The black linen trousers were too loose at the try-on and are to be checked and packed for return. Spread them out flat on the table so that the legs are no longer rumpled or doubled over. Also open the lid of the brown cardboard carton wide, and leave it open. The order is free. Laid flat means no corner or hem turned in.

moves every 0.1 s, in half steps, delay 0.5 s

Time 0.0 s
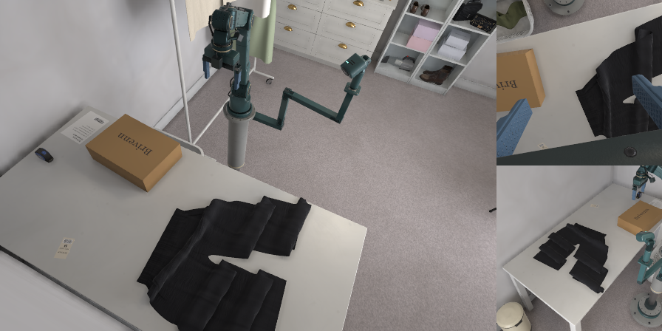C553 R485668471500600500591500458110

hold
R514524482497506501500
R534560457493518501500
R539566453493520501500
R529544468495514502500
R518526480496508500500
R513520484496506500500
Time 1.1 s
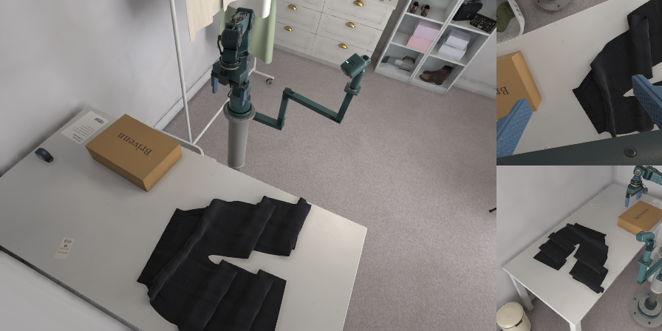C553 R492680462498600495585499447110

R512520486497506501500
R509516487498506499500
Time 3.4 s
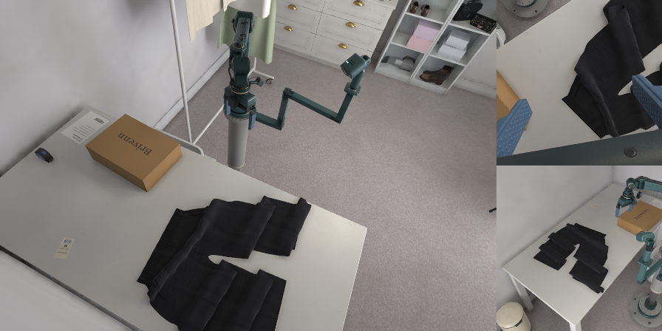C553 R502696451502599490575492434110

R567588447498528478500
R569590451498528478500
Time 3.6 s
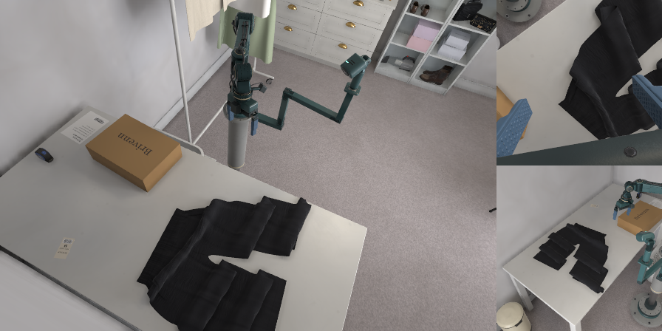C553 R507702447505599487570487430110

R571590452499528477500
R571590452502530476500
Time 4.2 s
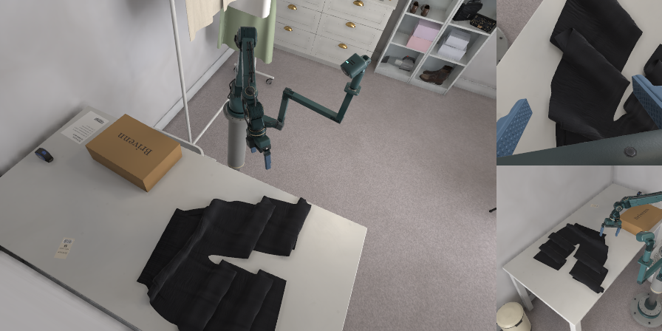C553 R529730430521596479541472413110

R570588458511530472500
R572592459512532473500
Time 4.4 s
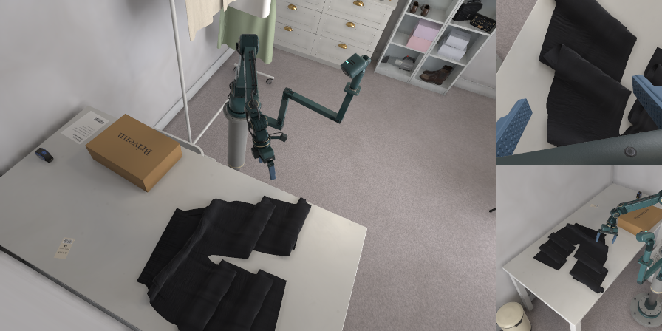C553 R536740425527594477529470409110

R571590461513532471500
R571590461516532470500
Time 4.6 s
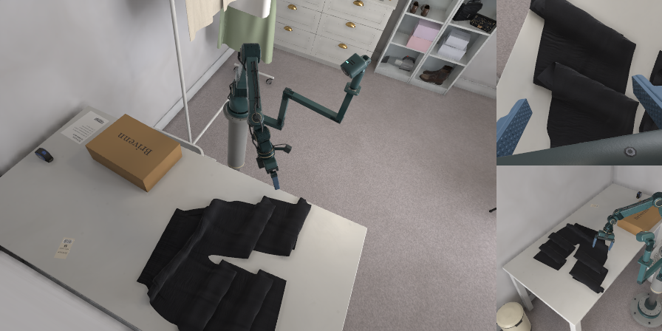C553 R543750420533591476516470406110

R573590462518532471500
R572590464519534469500
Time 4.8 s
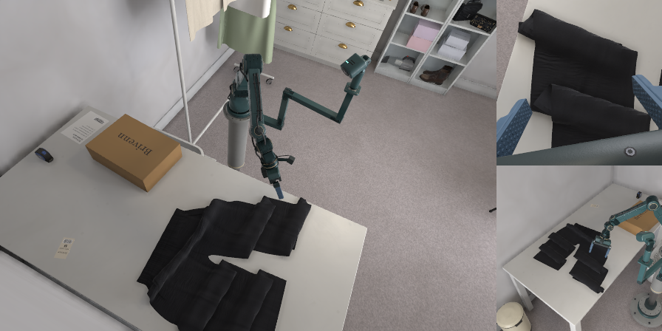C553 R551759415539588475503472404110

R556576471516528474500
R529540484509514487500
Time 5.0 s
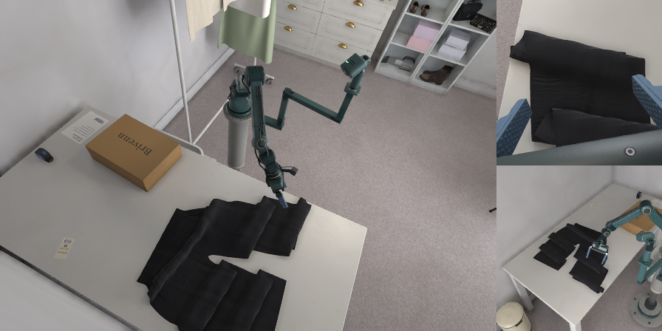C553 R559769411545585474489477403110

R508508493502504496500
hold
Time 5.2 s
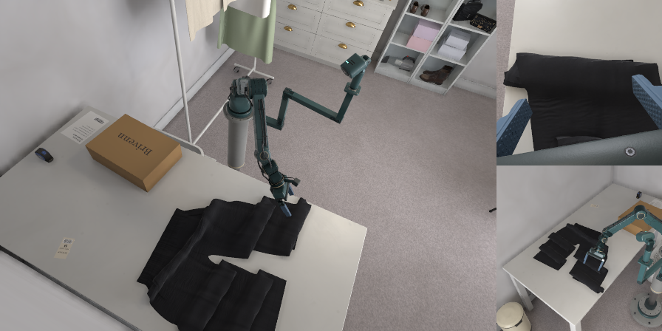C553 R566779407551582474475485404110

hold
R496544498
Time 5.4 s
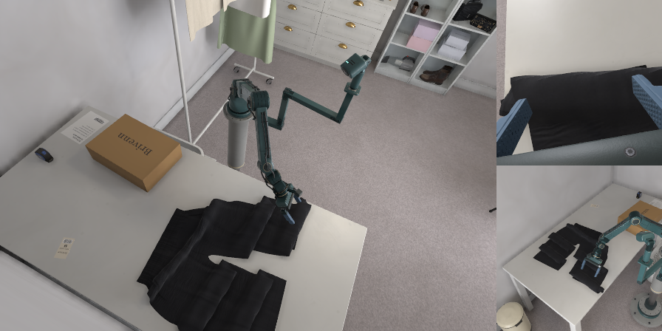C553 R574788403557578473462495407110

R496586495497500501500
R496590495
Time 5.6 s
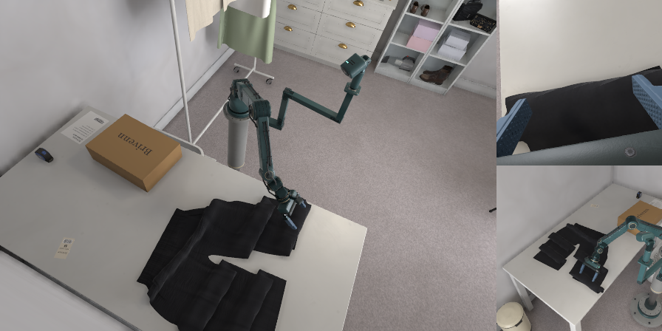C553 R578794401559576472457501410110

R503562495
R535534489500498500500
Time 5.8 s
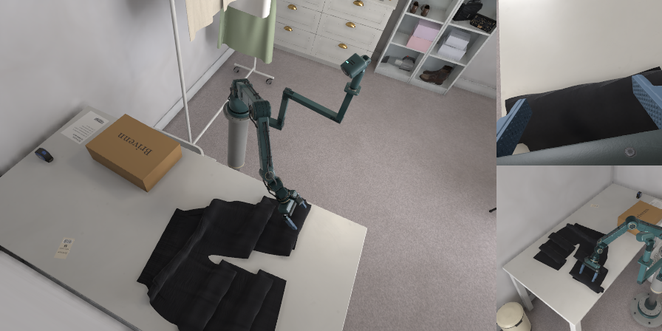C553 R578794401559576472456501410110

R570516483
R591512483502496501500
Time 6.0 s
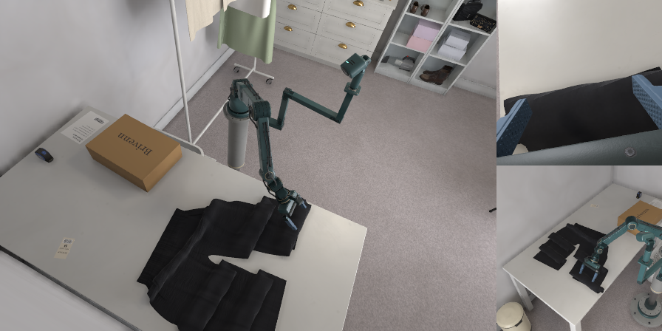C553 R578797401559575472456501410110

R593512484502496501500
R595512483499496497500
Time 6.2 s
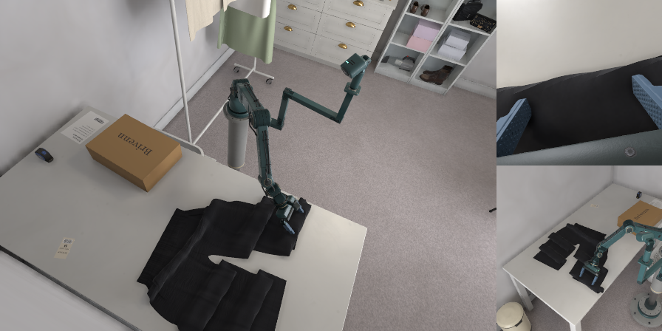C553 R578807400559575471457500410110

R595512483498496492500
R598512482494496486500
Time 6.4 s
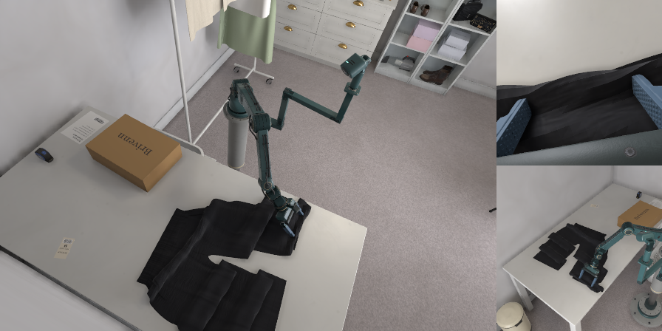C553 R580809399560575471457500410109

R594512482493496480500
R575512488493496483500
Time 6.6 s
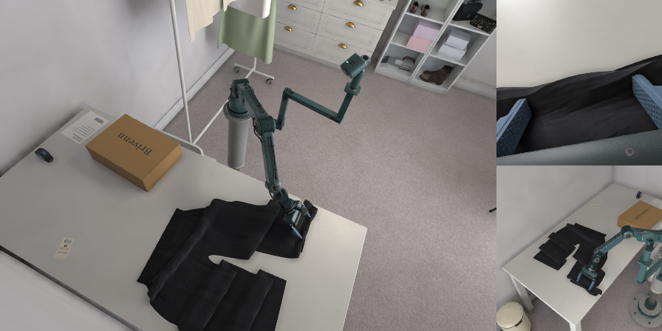C553 R589809396560575472458500409109

R554512493496498486500
R544512494497498489500
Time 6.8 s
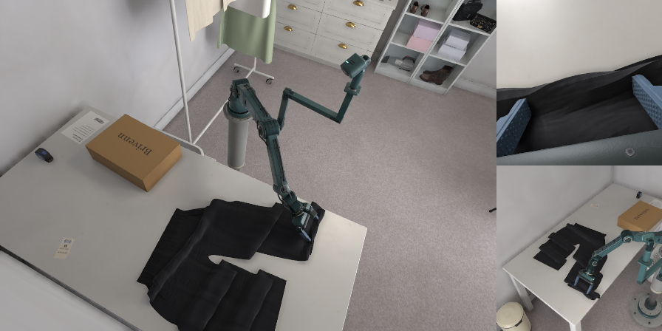C553 R599809394561574472459500409109

R542512493496498491500
R536506497498498492500
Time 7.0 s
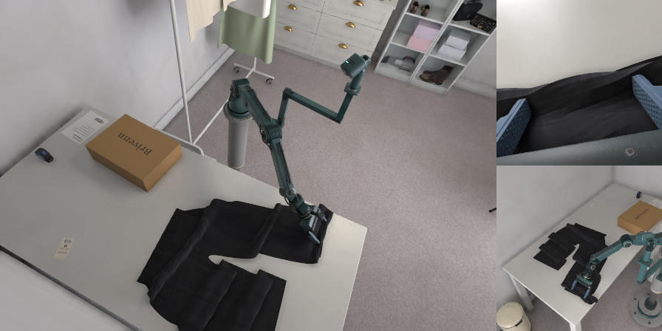C553 R609809392565570471460499408109

R519486503
R502462505501500498490
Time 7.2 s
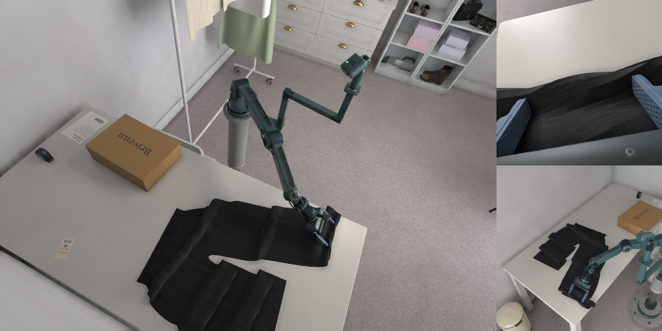C553 R617809390571564470462499408109

R484438505500502500490
R470428502500504500490
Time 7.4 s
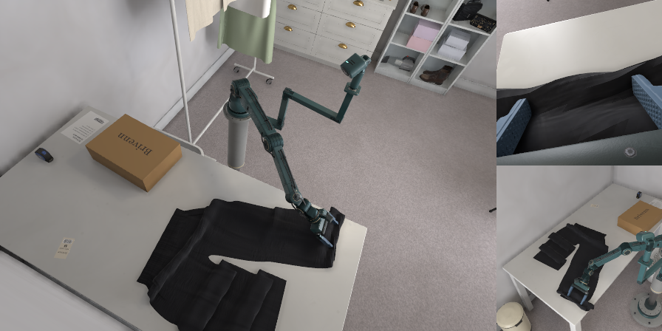C553 R621809389574561470462500407109

R453432491498508499500
R429454467498516499460
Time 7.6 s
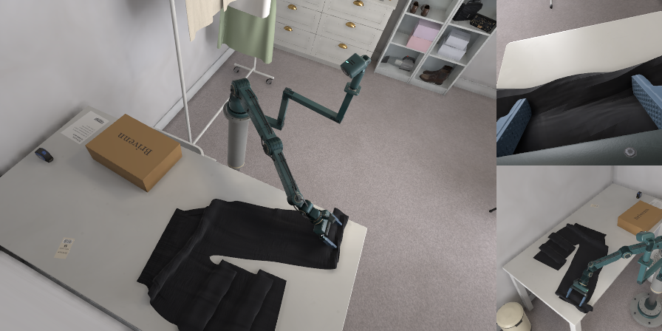C553 R625809388576558469463500407110

R409470445499524497460
R403480439499526497460
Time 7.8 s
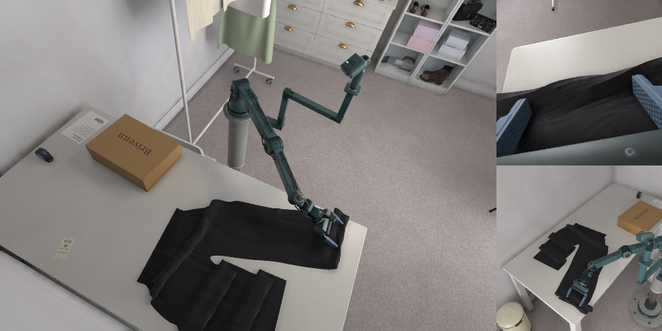C553 R625805388576557470463500407110

R400486437499528497500
R400490437497528496500
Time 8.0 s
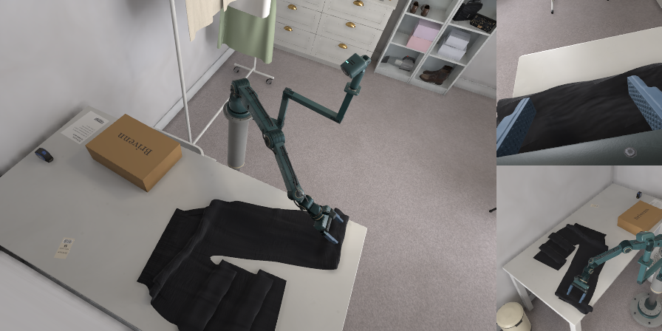C553 R622798389576557468461500408100

R398492436496528498460
R400494437496528498468
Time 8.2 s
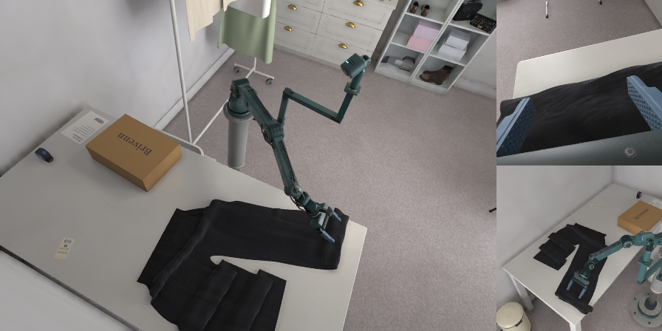C553 R615792385574556464456499410100

R399496439497528496500
R398502441497528496500
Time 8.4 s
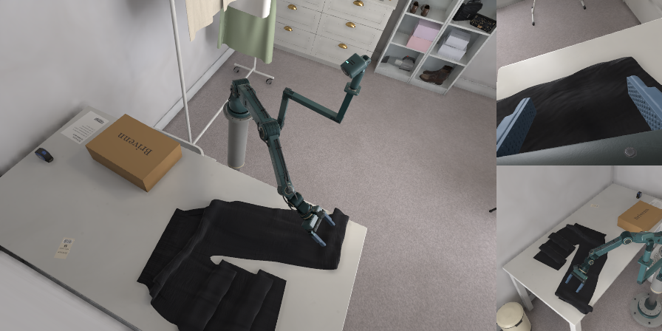C553 R605790379571555456448500415100

R398504441495528497500
R397508443495528497500
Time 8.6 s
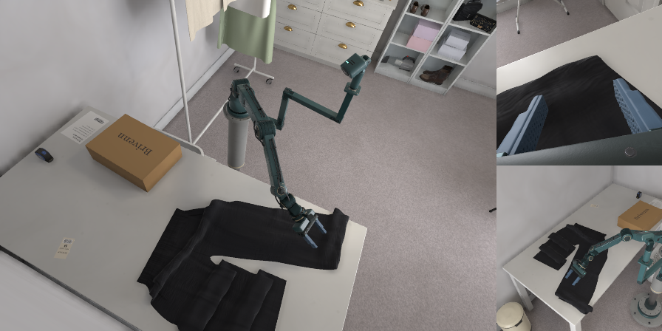C553 R594789372567554449439500421062

R394510443496528498500
R394512443496526498500
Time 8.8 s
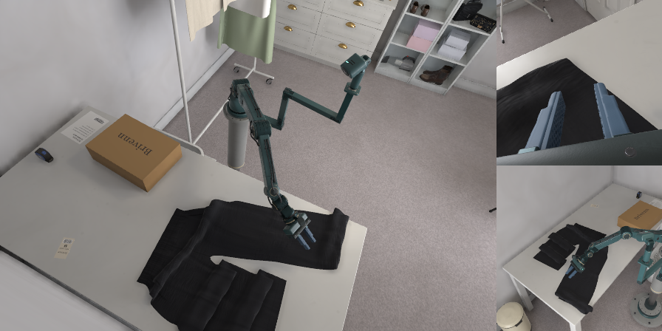C553 R583788366561553442431499427030

R398514445495526497500
R395516446495528497500
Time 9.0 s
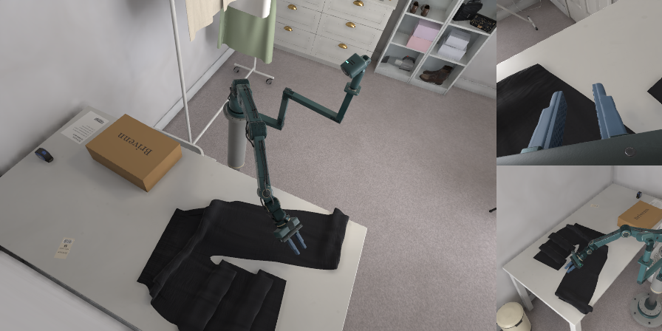C553 R572788359556552435424500435030

R416512457495522497500
R455506478
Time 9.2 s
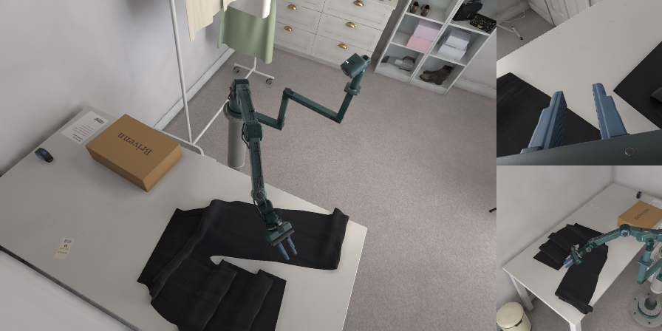C553 R561789353550550429418500443030

R489502494
hold
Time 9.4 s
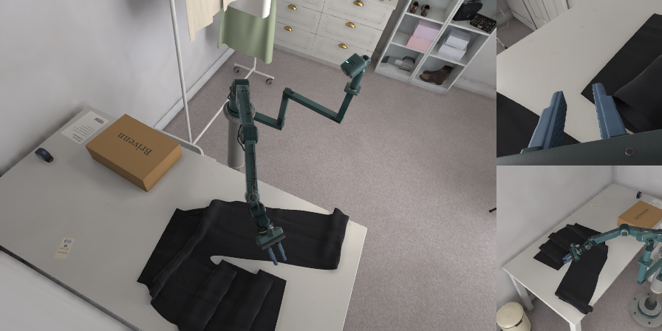C553 R550790347543548424413500451030

hold
R502500501
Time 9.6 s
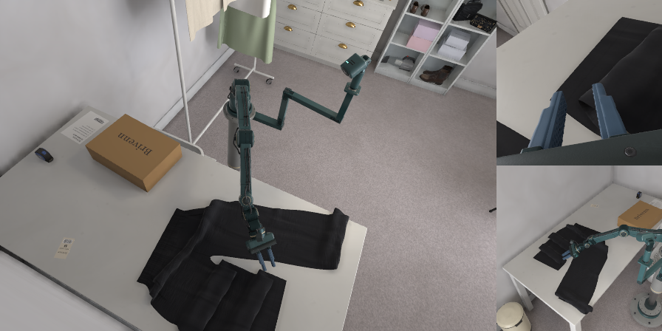C553 R538792341535546419408500460030

R502504501500502500506
R513526498498502504500
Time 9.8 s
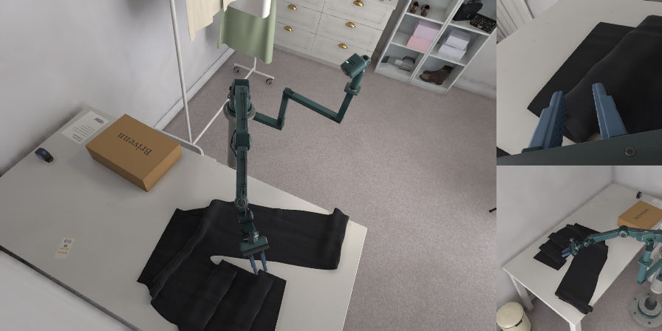C553 R533793339532545417407500464030

R527554496498500508500
R524570497
R512568499498500504500
